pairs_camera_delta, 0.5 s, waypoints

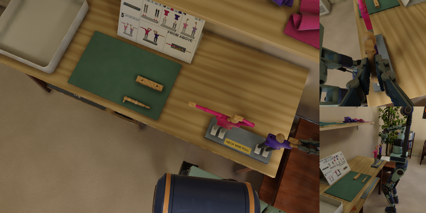R 548 147 1160, -70 -12 70, 41 -88 25, 12. Base. Camera 1481, 0 -27 -96

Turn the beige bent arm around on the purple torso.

position x=-2 y=-1 z=-2 rotation rx=+0.0 ry=+1.7 rz=-1.5 grip=-11 | base forward=+0 left=+1 turn_left=+0.0
